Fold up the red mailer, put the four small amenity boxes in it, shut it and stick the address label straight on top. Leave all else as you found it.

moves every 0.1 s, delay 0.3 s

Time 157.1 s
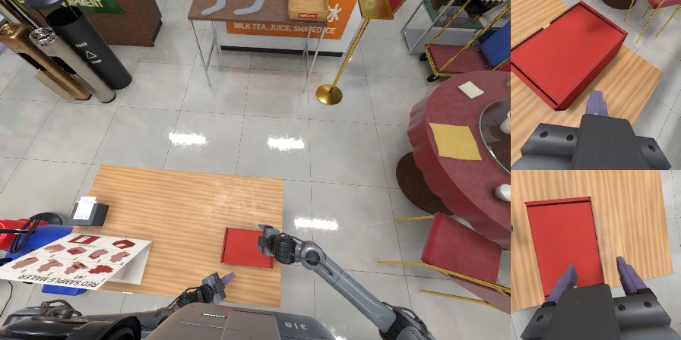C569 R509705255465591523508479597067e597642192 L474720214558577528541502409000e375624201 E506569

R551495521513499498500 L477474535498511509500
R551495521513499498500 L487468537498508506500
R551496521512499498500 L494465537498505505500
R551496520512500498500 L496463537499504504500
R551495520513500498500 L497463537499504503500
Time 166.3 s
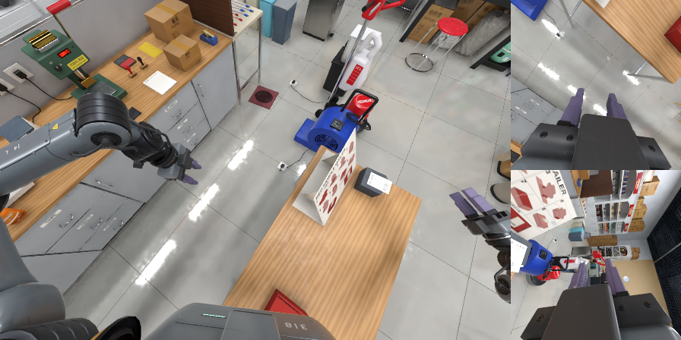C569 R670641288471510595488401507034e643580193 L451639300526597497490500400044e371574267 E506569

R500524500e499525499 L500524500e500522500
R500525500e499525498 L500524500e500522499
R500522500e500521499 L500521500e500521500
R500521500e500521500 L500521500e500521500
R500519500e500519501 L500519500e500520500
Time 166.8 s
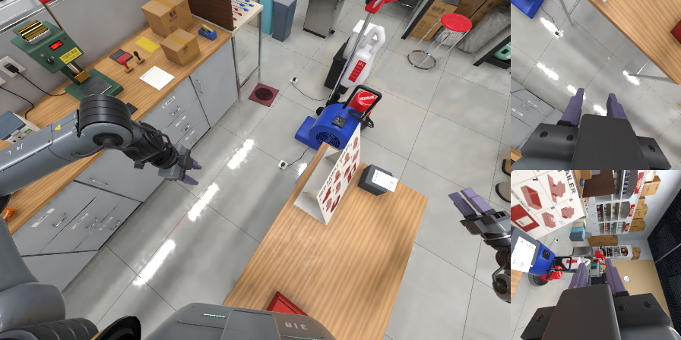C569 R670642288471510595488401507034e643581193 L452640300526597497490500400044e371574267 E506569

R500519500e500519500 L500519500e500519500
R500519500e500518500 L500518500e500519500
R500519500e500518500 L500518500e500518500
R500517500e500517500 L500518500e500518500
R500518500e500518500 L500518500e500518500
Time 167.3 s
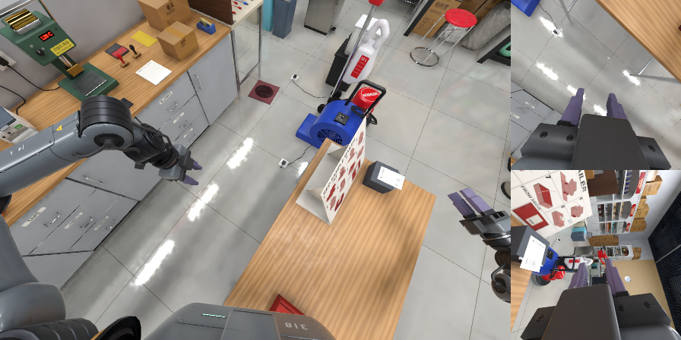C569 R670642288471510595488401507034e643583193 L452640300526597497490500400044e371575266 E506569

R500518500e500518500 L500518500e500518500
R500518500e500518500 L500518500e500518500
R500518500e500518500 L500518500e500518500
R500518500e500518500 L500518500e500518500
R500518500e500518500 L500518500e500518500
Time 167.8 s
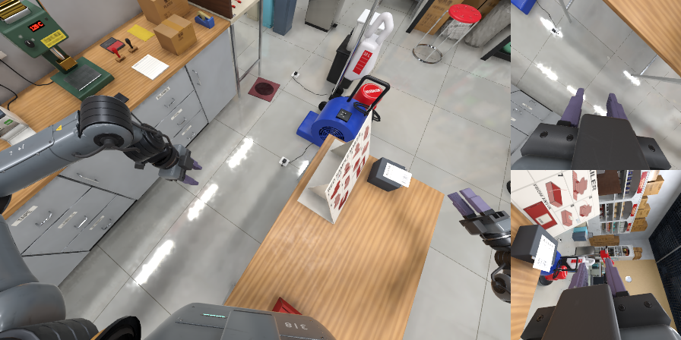C569 R670642288471510595488401507034e643582193 L451640300526597497490500400044e371574266 E506569

R500518500e500518500 L500518500e500518500
R500518500e500518500 L500518500e500518500
R500517500e500517501 L500517500e500517500
R500516500e500516500 L500516500e500517500
R500516500e500516500 L500516500e500516500
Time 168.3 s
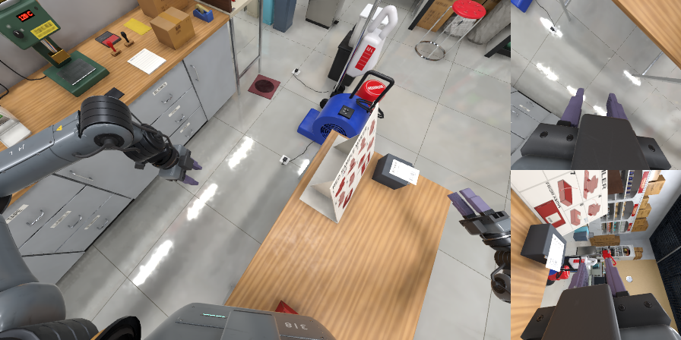C569 R670642288471510595488401507034e643582193 L451640300526597497490500400044e371574266 E506569

R500518500e500517500 L500517500e500516500
R500517500e500517500 L500517500e500518500
R500517500e500517500 L500517500e500517500
R500517500e500517500 L500517500e500517500
R500517500e500516500 L500516500e500517500
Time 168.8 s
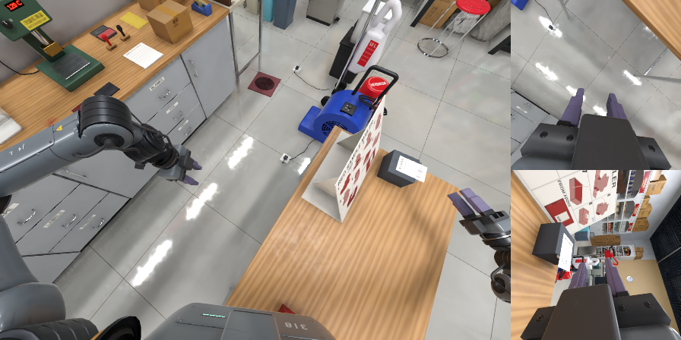C569 R670642288471510595488401507034e643582193 L451640300526597497490500400044e371574266 E506569

R500517500e500516500 L500517500e500517500
R500516500e500516500 L500517500e500517500
R500514500e501514501 L500514500e500516500
R500510500e502509502 L500510500e500513501
R500505500 L500505500e499508499
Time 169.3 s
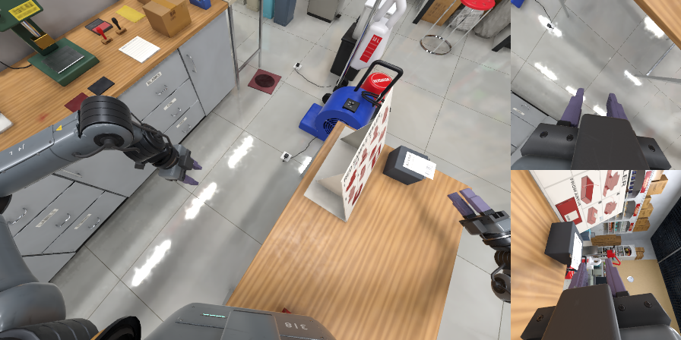C569 R670642288471510595488401507034e643582193 L451640300526597497490500400044e371574266 E506569

hold
hold
hold
L500501500
hold
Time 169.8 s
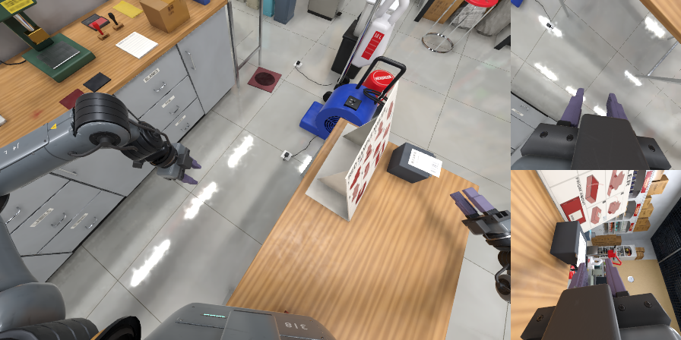C569 R670640288471510595488401507034e643580193 L452638300526597497490500400044e371575266 E506569

R504506506
R510516519500501500500
R514524530
R515526533500501500500
R512523533
R507517531
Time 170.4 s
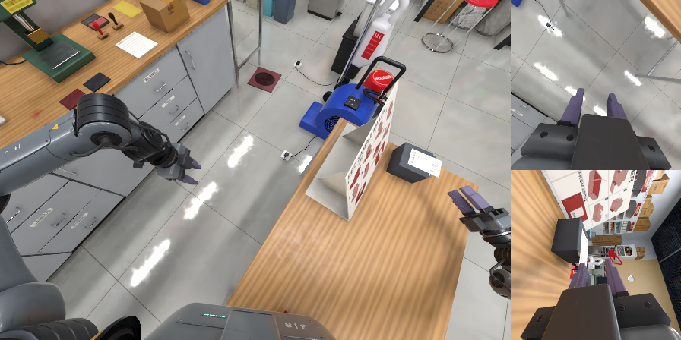C569 R672644291471510595488401507034e641587193 L452639300526597497490500400044e371575267 E506569

R502512528
R498507524
R496503518
R498501509
hold
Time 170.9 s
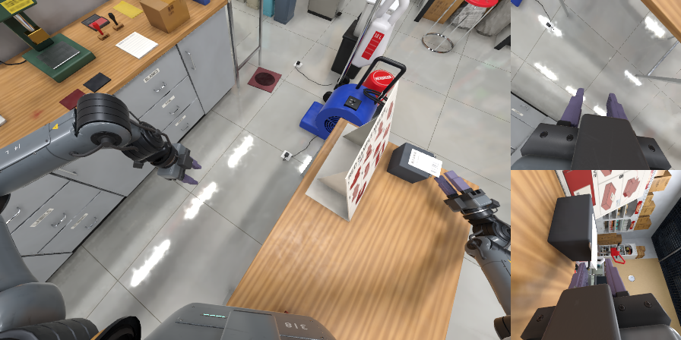C569 R677655309471510595488401507034e635605206 L452639300526597497490500400044e371575267 E506569

hold
R500501499500500500466
hold
R500500500
hold
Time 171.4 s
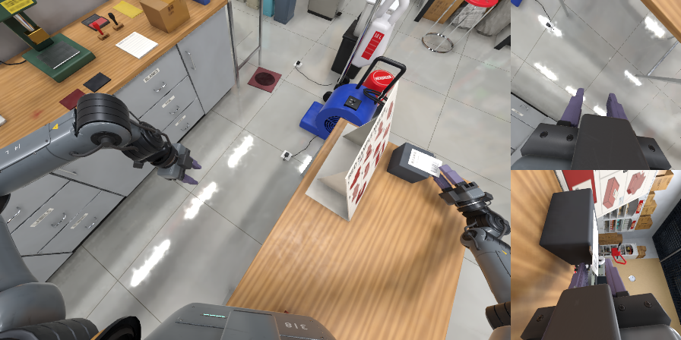C569 R676655314472510595488401507034e635605209 L452639300526597497490500400044e371575267 E506569

hold
hold
hold
hold
R500496500
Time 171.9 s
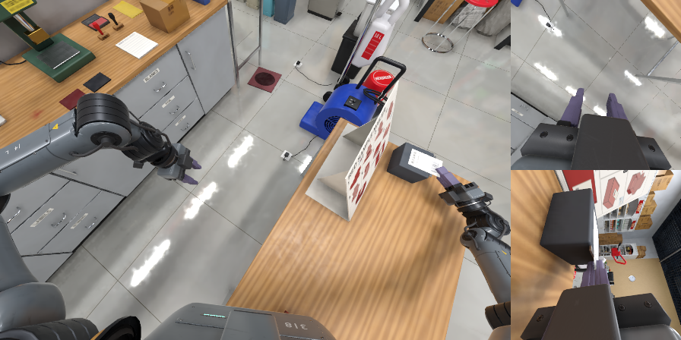C569 R676656314472510595488401507004e635605209 L452639300526597497490500400044e371575267 E506569

R500487500
R500479498
R501473495
R501473487500500500500
R499474477
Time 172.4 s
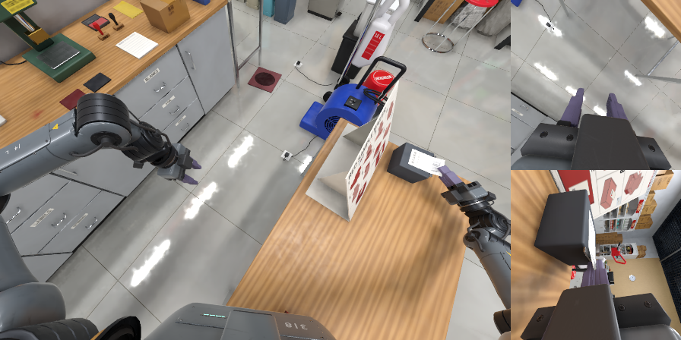C569 R675652314472510595488401507003e636603208 L451639300526597497490500400044e371575267 E506569

R497477470
R497478466
R497482472
R498491487
hold
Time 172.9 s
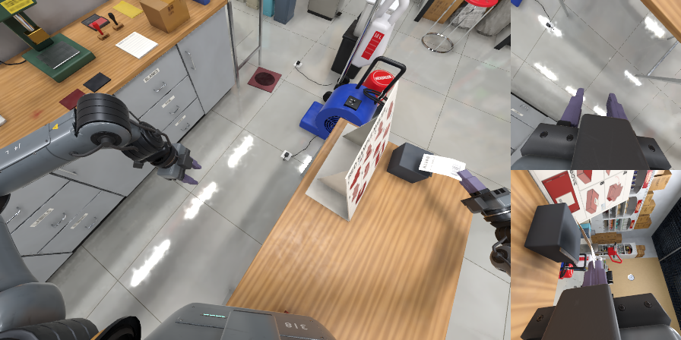C569 R675638302473511596488401508000e642587197 L451639300526597497490500400044e371575267 E506569

R499500500
hold
hold
hold
hold
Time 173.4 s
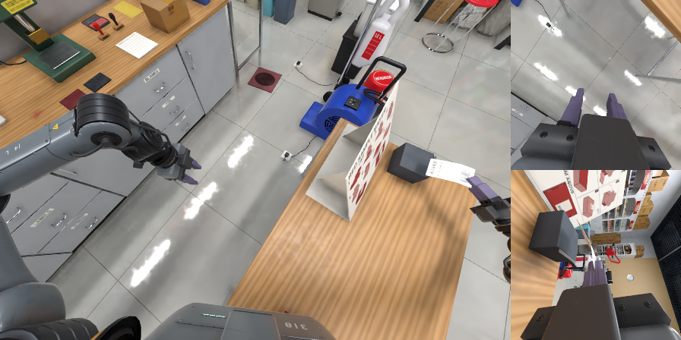C569 R674634297472510596488401507000e643580195 L451639300526597497490500400044e371575267 E506569

R500497500 L500497500
R501492500e501492502 L500492500e500492500
R501487500e500486502 L500487500e500486500
R500481501e500481501 L500482500e500481500
R499477500e501477500 L500477500e500479500
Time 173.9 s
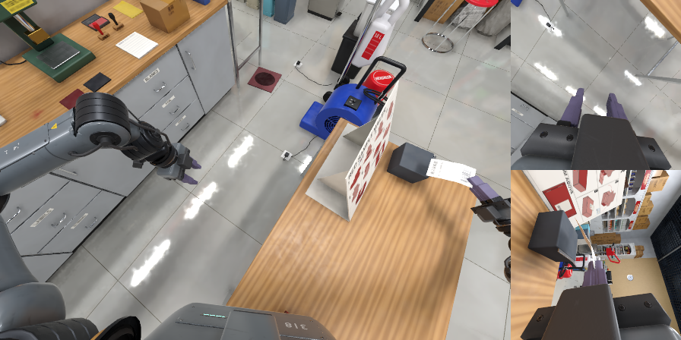C569 R674634297472510596488401507000e643580196 L451638300526597497490500400044e371575267 E506569

R500479499e501478501 L500479500e500482500
R500482500e500481501 L500481500e500483500
R500481501e500482500 L500482500e500481500
R500483500e500482499 L500483500e500482500
R500484500e500483500 L500483500e500483500
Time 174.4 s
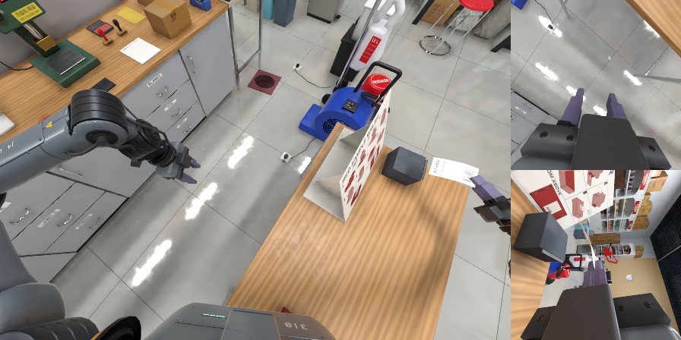C569 R674632297472510595488401507000e644577196 L451636300526597497490500400044e371573267 E506569

R500483500e500483500 L500483500e500483500
R500483500e500483500 L500483500e500483500
R500483500e500483500 L500483500e500483500
R500483500e500483500 L500483500e500483500
R500484500e500483500 L500483500e500483500
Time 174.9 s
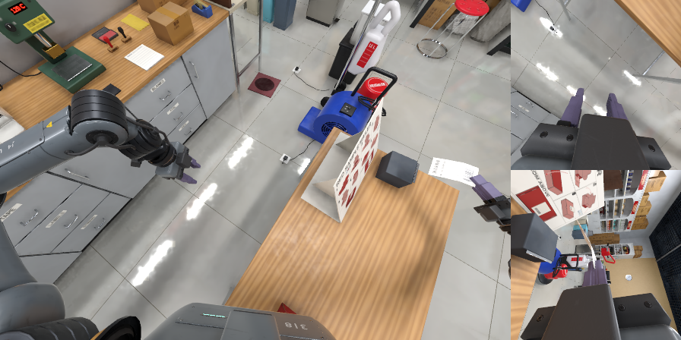C569 R675632297472510596488401507000e644578196 L451636300526597497490500400044e371573267 E506569

R500483500e500483500 L500483500e500483500
R500482500e500482500 L500482500e500483500
R500482500e500482499 L500482500e500482500
R500483500e500483499 L500483500e500482500
R500485500e500484500 L500484500e500484500
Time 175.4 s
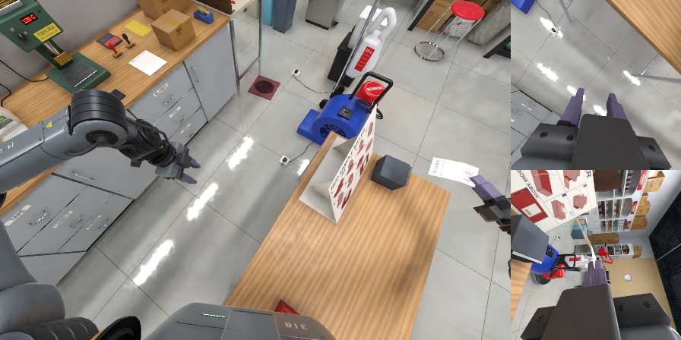C569 R675632297472510596488401507000e644579197 L451636300526597497490500400044e371574267 E506569

R500484500e500484500 L500485500e500485500
R500483500e500483500 L500484500e500484500
R500485500e500484500 L500485500e500484500
R500489500e499489499 L500489500e500486500
R500495500e499495499 L500494500e500491500
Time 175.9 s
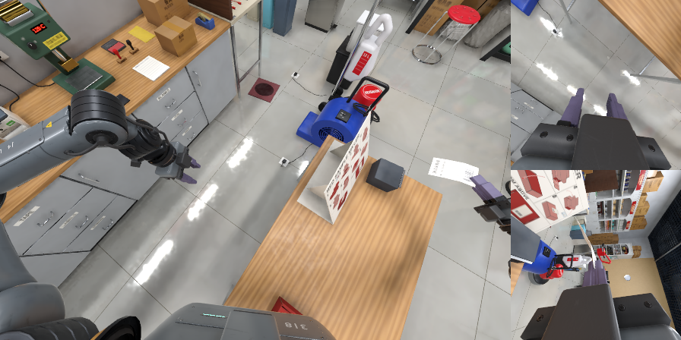C569 R675632297472510596488401507000e644578196 L451636300526597497490500400044e371574267 E506569

hold
L500500500
hold
hold
B499500499
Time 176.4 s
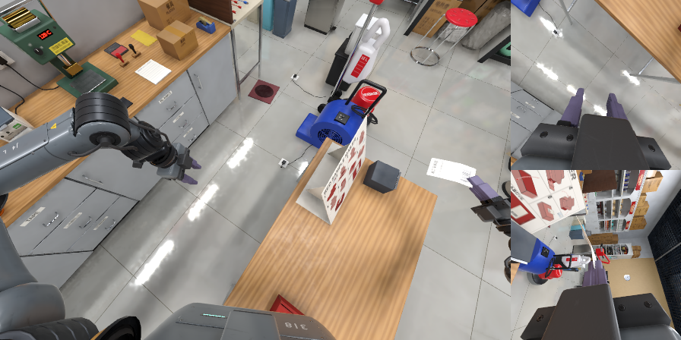C569 R674634297472510596488401507000e643579196 L451638300526597497490500400044e371574267 E506569

B494501492
R500500499 B485502481
B476503470
B468504460
B462511450
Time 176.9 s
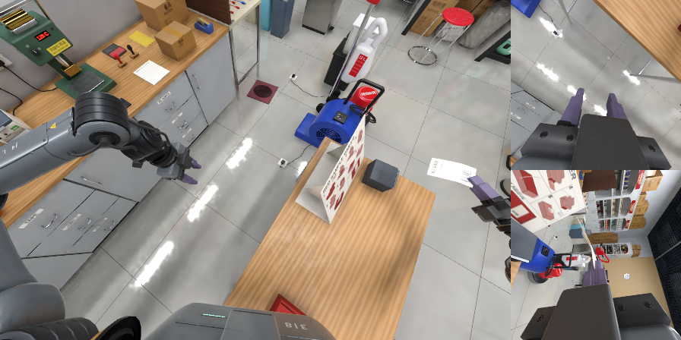C569 R675633297472510596488401507000e644579198 L452638300526597497490500400044e371574266 E506569

B458517442
B453519435
B448518430
B444515427
B441512425
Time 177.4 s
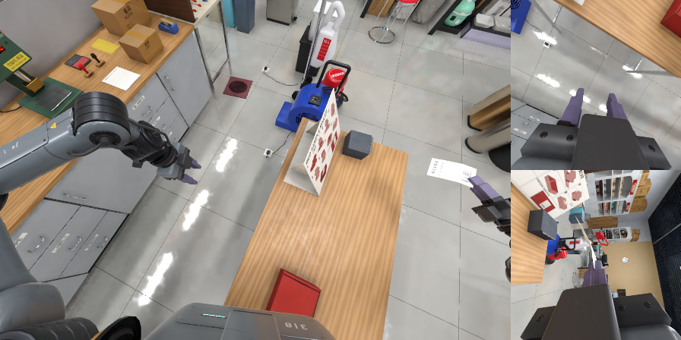C569 R674634297472510595488401507000e645579203 L451638300526597497490500400044e370574266 E506569

B441511425
B442510427
B445509431
B450508436
B455507442
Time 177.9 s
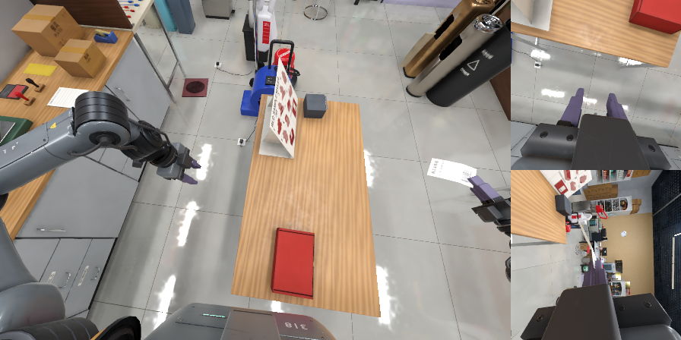C569 R675633297472510595488401507000e644579204 L452638300526597497490500400044e370574266 E506569

B462506451
B469504461
B477503471
B486502482
B495501493
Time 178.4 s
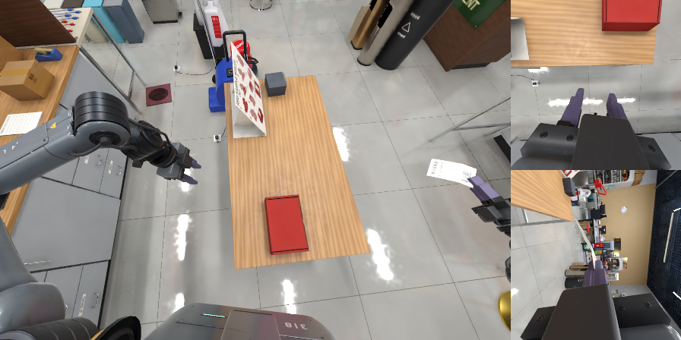C569 R675634297472510595488401507000e644579200 L452638300526597497490500400044e370574267 E506569

hold
hold
hold
hold
hold
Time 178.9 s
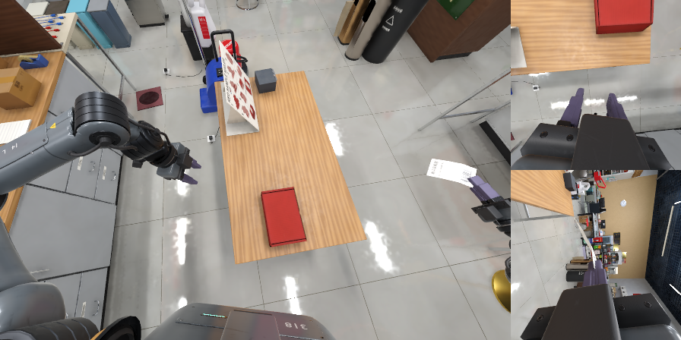C569 R675633297472510596488401507000e643579196 L452638300526597497490500400044e371574267 E506569

hold
R478507498500497500500 L510508496500499500500e503498504
R457514495500494500500 L520516492500498500500e508496510
R450517494500493500500 L523518491500497500500e512495514
R450516495500492500500 L523518491500497500500e512494514
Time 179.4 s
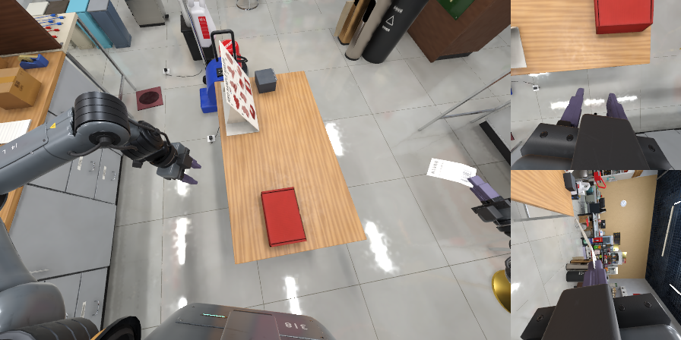C569 R673634297472510595488401507000e643579196 L452638300526597497491500400044e371574267 E506569

R450516495500492500500 L522518491500497500500e513499514
R450517494500492500500 L522518491500497500500e515507514
R450516494500492500500 L523518491500497500500e517513514
R451516494500492500500 L523518492e518512514
R451516494500492500500 L523518491501498500500e518513513
